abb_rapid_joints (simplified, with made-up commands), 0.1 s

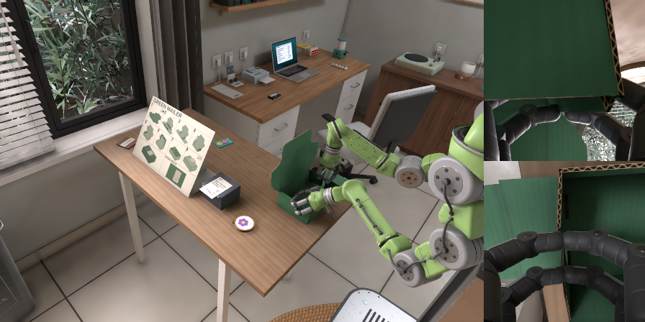R joints -11 5 34 71 121 148 44, 506 -111 61, -5 0 -100, 6 100 0, 0, tips 19 -6 128, 18 5 129, -18 6 129, -18 -6 129. L joints -28 -26 33 93 123 75 112, 521 115 59, 74 20 -64, -20 98 8, 14, tips 18 14 131, 18 -16 129, -18 -11 130, -18 9 130. Torso joints 703. Base. Camera 106 974 953, 50 -62 -60, -74 -67 7
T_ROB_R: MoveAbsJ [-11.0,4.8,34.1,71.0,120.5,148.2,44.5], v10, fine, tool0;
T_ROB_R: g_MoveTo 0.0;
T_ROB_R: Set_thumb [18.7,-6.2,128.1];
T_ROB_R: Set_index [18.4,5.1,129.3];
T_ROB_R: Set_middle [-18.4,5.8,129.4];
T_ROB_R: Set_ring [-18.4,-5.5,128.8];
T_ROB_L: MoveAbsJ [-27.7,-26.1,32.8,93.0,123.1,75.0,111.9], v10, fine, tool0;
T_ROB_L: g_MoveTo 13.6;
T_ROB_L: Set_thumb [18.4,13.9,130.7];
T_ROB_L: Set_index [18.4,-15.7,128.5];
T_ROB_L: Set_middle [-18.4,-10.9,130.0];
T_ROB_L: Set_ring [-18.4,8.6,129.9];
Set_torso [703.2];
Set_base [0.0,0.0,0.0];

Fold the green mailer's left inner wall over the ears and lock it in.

T_ROB_R: MoveAbsJ [-11.1,4.7,33.5,71.4,121.0,147.4,45.1], v30, fine, tool0;
T_ROB_R: Set_thumb [18.7,2.6,122.9];
T_ROB_R: Set_index [18.4,-11.6,117.6];
T_ROB_R: Set_middle [-18.4,-10.9,117.7];
T_ROB_R: Set_ring [-18.4,11.0,118.0];
T_ROB_L: MoveAbsJ [-27.9,-26.0,33.1,93.0,122.7,75.9,111.6], v20, fine, tool0;
T_ROB_L: g_MoveTo 0.3;
T_ROB_L: Set_thumb [18.4,3.3,123.5];
T_ROB_L: Set_index [18.4,-1.9,120.2];
T_ROB_L: Set_middle [-18.4,7.6,119.5];
T_ROB_L: Set_ring [-18.4,-9.3,118.5];
Set_base [-0.1,0.1,0.0];
